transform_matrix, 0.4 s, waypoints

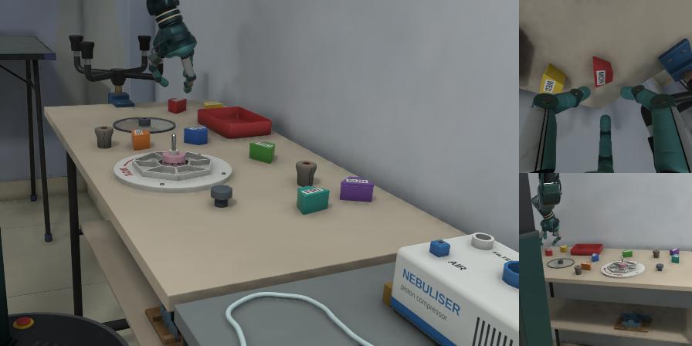R 237 441 78, -3 46 -89, -72 60 33, 54, tips 0 -35 153, 30 17 152, -30 17 153. Base. Camera 666 -1003 338, -14 94 -31, 98 16 5
matrix: -0.690 -0.723 -0.027 0.237 -0.652 0.605 0.457 0.441 -0.314 0.333 -0.889 0.078; gripper: 0.054; thumb: 0.000 -0.035 0.153; index: 0.030 0.017 0.152; middle: -0.030 0.017 0.153
base: 0.000 0.000 0.000

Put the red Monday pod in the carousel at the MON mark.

matrix: -0.683 -0.730 -0.033 0.235 -0.660 0.597 0.457 0.440 -0.313 0.334 -0.889 0.046; thumb: 0.000 -0.034 0.153; index: 0.030 0.018 0.152; middle: -0.029 0.017 0.153
